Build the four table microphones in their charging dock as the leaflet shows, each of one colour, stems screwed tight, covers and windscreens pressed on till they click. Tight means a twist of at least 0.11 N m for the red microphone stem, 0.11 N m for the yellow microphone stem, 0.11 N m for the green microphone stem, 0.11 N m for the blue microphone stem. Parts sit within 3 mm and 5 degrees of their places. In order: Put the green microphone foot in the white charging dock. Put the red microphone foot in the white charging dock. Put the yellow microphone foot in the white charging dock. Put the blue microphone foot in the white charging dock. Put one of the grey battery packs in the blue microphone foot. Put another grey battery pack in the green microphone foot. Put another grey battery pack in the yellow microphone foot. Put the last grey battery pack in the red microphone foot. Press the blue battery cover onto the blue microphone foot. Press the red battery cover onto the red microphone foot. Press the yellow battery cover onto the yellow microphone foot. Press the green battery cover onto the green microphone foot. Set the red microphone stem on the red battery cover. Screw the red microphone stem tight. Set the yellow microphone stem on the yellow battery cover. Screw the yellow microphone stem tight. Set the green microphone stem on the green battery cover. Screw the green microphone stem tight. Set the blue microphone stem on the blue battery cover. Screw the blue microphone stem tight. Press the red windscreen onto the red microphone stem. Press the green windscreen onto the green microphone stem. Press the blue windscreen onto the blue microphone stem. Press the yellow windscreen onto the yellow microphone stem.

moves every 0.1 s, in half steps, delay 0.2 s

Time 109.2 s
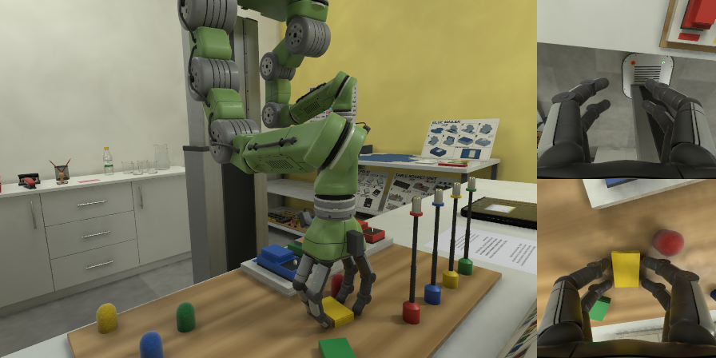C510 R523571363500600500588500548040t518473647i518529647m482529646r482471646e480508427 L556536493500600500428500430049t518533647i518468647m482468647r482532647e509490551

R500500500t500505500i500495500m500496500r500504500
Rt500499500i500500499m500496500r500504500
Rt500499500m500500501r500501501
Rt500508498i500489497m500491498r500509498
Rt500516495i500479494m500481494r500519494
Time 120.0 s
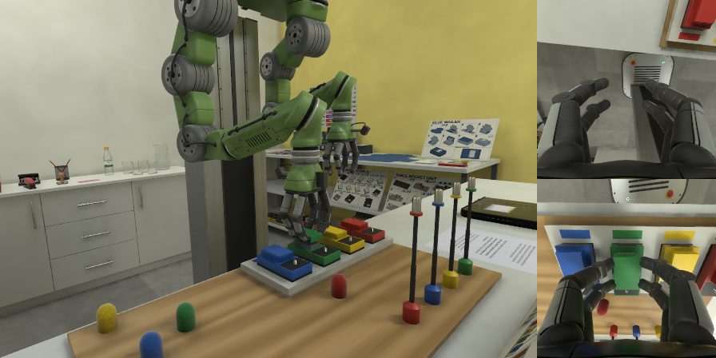C510 R519557414500600500574500567032t518477646i518525646m482524646r482476646e455509455 L556536493500600500428500430049t518533647i518468647m482468647r482532647e509490551

R500508500
R500508498
R500506500
R500506500
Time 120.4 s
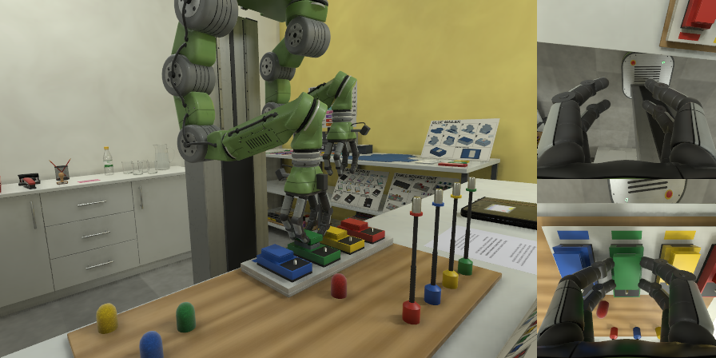C510 R519559414500600500575500566032t518477646i518525646m482524646r482476646e456510455 L556536493500600500428500430049t518533647i518468647m482468647r482532647e509490551

R500510500
R500514500
R500514500
R500512500
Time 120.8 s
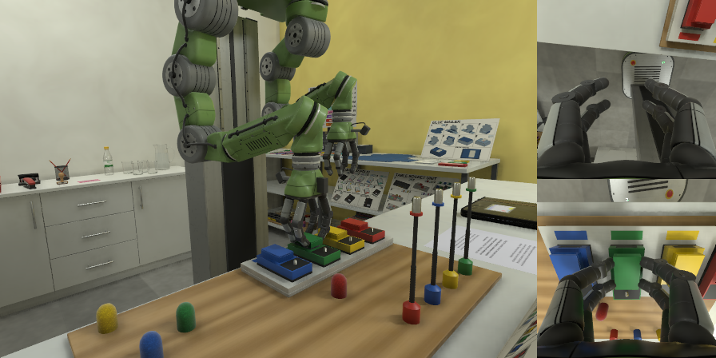C510 R519561414500600500575500566032t518477646i518525646m482524646r482476646e456510455 L556536493500600500428500430049t518533647i518468647m482468647r482532647e509490551

hold
hold
R500506500500500500500
hold
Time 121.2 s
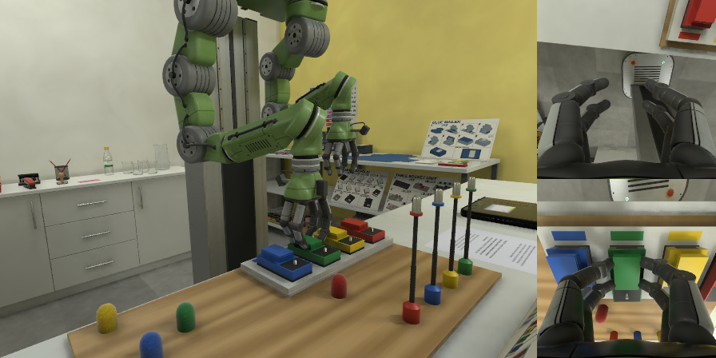C510 R519562414500600500575500566032t518477646i518525646m482524646r482476646e456510456 L556536493500600500428500430049t518533647i518468647m482468647r482532647e509490551

Rt500514496i500480494m500481494r500519494
Rt500505499i500493499m500493499r500507499
R500504500t500499500i500501500m500501500r500499500
Rt500499500i500501500m500501500r500499500
R500502500t500498500i500502500m500502500r500499500
R500500500t500498500i500502500m500502500r500498500
R500494500t500494500i500506500m500506500r500495500
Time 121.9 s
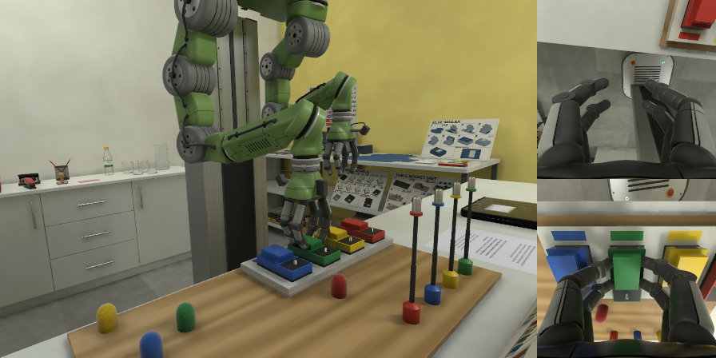C510 R519562414500600500575500566036t518475647i518527646m482526646r482474646e455510456 L556536493500600500428500430049t518533647i518468647m482468647r482532647e509490551

R500482500t500494500r500493500
R502466498500496500500i500504500m500504500r500495500
R509446485500484500500i500501500r500498500
R520428469500468500500
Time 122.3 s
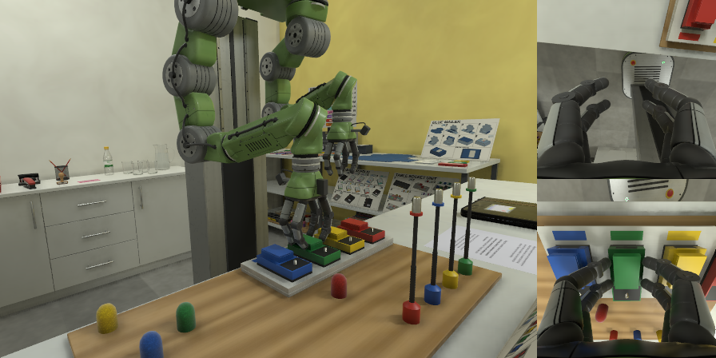C510 R519558414500600500574500567048t518469647i518532646m482532646r482468646e456510455 L556536493500600500428500430049t518533647i518468647m482468647r482532647e509490551

R536416449500446500500
R549408432500428500500
R560404418500414500500
R563406412500406502500
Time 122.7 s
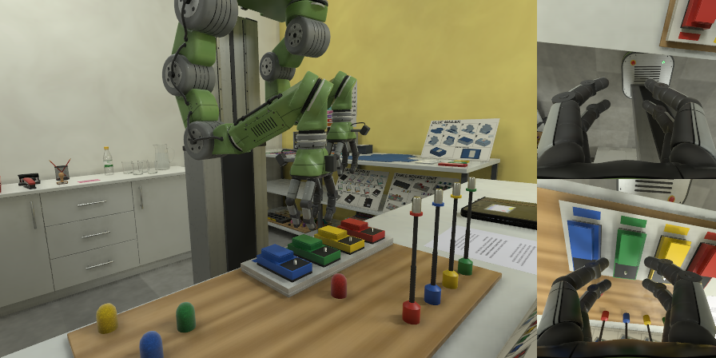C510 R526542404501600500547499588048t518468647i518533646m482532646r482468646e467504448 L556536493500600500428500430049t518533647i518468647m482468647r482532647e509490551

R565414409498402500500
R565422409498400500500
R565440407498398498500
R565458409498398498500
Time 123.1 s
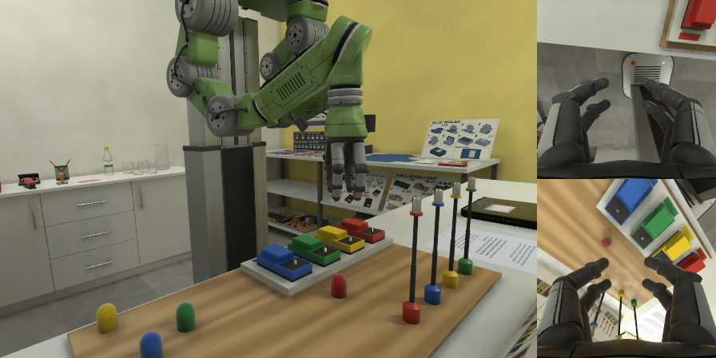C510 R539524386499600501481499598048t518468647i518533646m482532646r482468646e484487433 L556536493500600500428500430049t518533647i518468647m482468647r482532647e509490551

R560478416498408498500
R554492428496420498500
R538502445496440498500
R525508464498458496500
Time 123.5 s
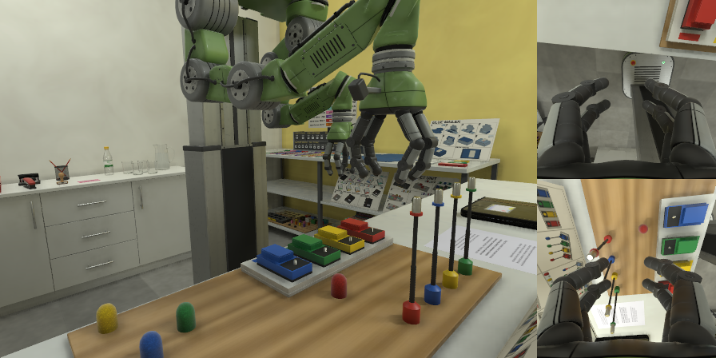C510 R551519368499600501425498566048t518468647i518533646m482532646r482468646e497476418 L556536493500600500428500430049t518533647i518468647m482468647r482532647e509490551

R513508483498478496500
hold
Re498474504
hold
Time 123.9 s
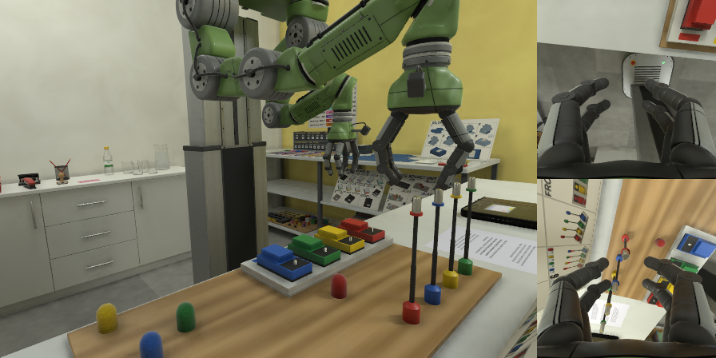C510 R554520363500600501414499551048t518468647i518533646m482532646r482468646e501475415 L556536493500600500428500430049t518533647i518468647m482468647r482532647e509490551

R500502500t500502500i500498501m500498501r500502501
R500518500t500505500i500496501m500496501r500504501
R498536502t500505500i500495500m500495500r500505500
R496538504t500505500i500495500m500495500r500506500
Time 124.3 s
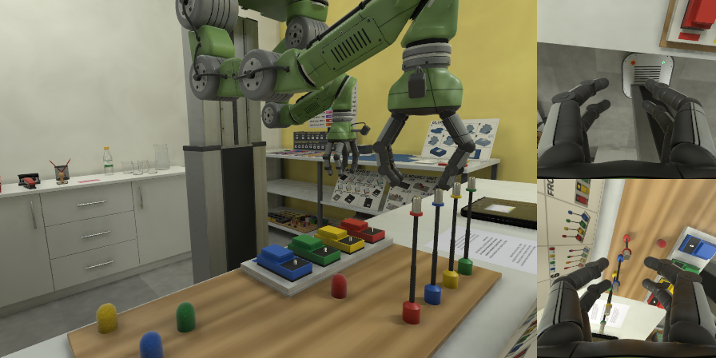C510 R554521363500600500414500551047t518469647i518532647m482531647r482469647e500476415 L556536493500600500428500430049t518533647i518468647m482468647r482532647e509490551

R498528502t500505500i500494500m500494500r500506500
R498514500t500505500i500495500m500495500r500505500
Rt500505500i500495500m500495500r500506500
R498500502t500505500i500495500m500494500r500506500
